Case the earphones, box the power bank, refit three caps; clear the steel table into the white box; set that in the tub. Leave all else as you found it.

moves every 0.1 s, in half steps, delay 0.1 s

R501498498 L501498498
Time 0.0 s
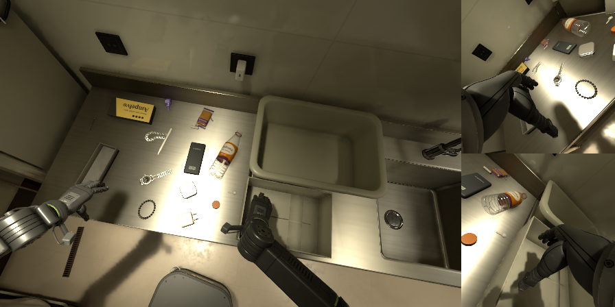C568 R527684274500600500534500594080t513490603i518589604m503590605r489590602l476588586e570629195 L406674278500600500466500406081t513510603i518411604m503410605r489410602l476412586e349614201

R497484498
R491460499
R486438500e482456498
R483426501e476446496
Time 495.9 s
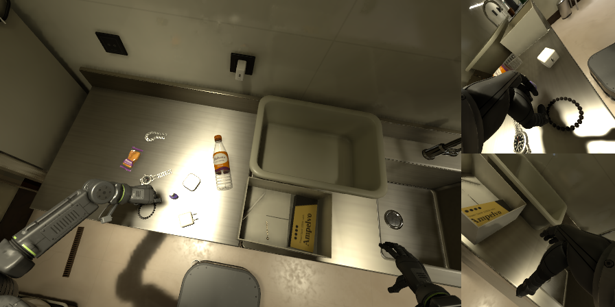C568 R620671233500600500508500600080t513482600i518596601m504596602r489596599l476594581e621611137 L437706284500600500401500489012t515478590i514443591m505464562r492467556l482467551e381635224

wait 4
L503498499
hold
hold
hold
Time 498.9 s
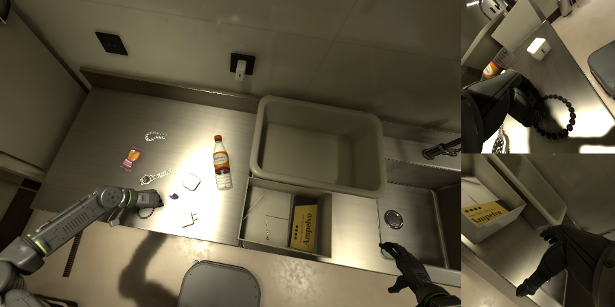C568 R620671233500600500508500600080t513482600i518596601m504596602r489596599l476594581e621611137 L439717283500600500401500489000t515471591i516454592m505464562r492467556l482467550e383638226

Lt501492496i501507496l501500498
Lt501492496i501508496m500500497r500500498l501500498
Lm500500497r500500498l501500498
Lr500500498
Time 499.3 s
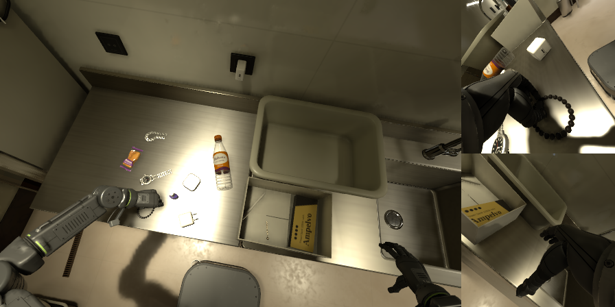C568 R620671233500600500508500600080t513482600i518596601m504596602r489596599l476594581e621611137 L439717283500600500401500489000t515470590i516455591m505464559r492466553l483467547e383638226

Lm500500497r500500498l500500498
hold
Lm500500497r500500498l500500498
L501494498
L503470499
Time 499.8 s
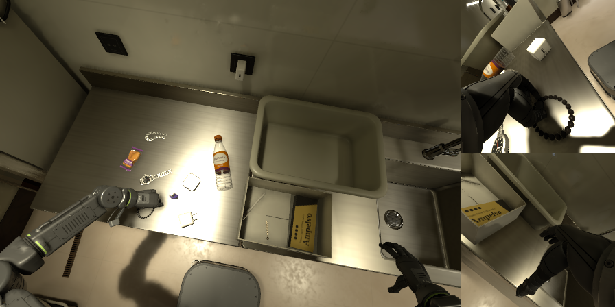C568 R620671233500600500508500600080t513482600i518596601m504596602r489596599l476594581e621611137 L439717283500600500401500489000t515470590i516455591m505464555r492467550l482467545e383638226

L511440498m500499499r500499498l500499499
L538412497500498500500
L573398495
L608400497500496500500
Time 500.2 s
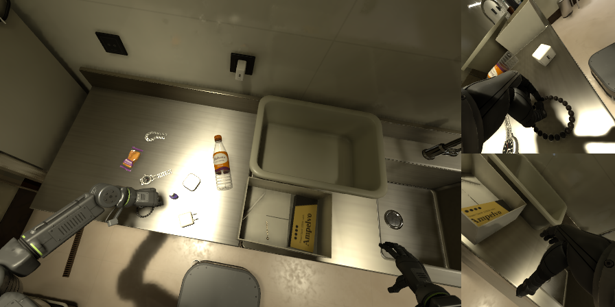C568 R620671233500600500508500600080t513482600i518596601m504596602r489596599l476594581e621611137 L441710283500600501401500488000t514470590i516455592m505463553r492466548l482466544e382636225

L630412495
L645424495498496499500m500499499r499499499l500499499e540494567
L653434494498496499500e554494581
L657442491501496498500e567492590
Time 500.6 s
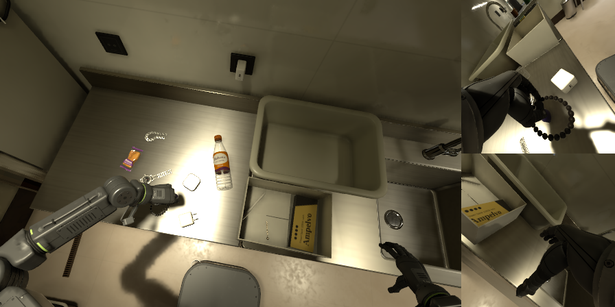C568 R620671233500600500508500600080t513482600i518596601m504596602r489596599l476594581e621611137 L463694282500600500401500486000t514470590i516455592m505462553r492465547l482465543e387634234

L660450491501496498500
L661456492501496498500
L663462493501496498500
L665470494501496498500
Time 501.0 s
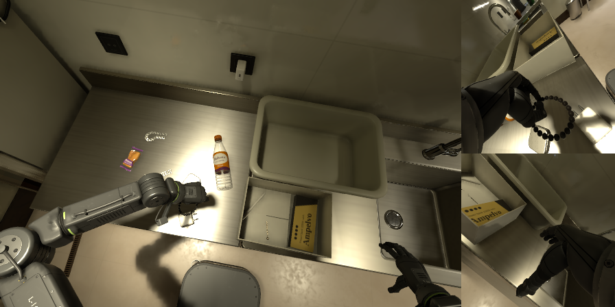C568 R620671233500600500508500600080t513482600i518596601m504596602r489596599l476594581e621611137 L485687282500600500401500484000t514470590i516455592m505462552r491465547l482465543e397634246

L666476492501494498500
L666484492e639496573
L666492492
L668502493501496498500
